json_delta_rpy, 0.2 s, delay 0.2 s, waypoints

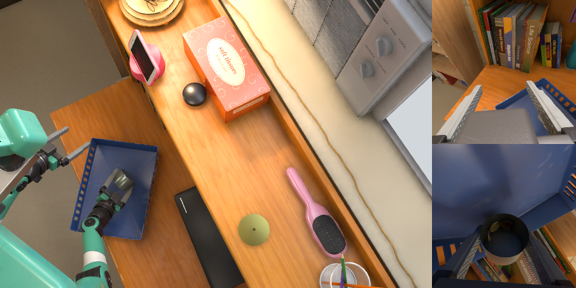R 330 56 50, 80 25 -54, 7 86 51, 70. L 335 200 268, 84 0 -54, 0 -100 0, 80. Base. Camera 241 -416 1550, 25 17 -95, 57 -82 0

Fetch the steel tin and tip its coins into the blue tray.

{"right": {"position": {"x": 0.0, "y": 0.0, "z": 4.0}, "rotation": {"roll": -13.0, "pitch": -7.9, "yaw": 9.5}, "grip": 0.75}, "left": {"position": {"x": 0.2, "y": 0.0, "z": -0.5}}, "base": {"forward": 0.0, "left": -0.2, "turn_left": 0.0}}
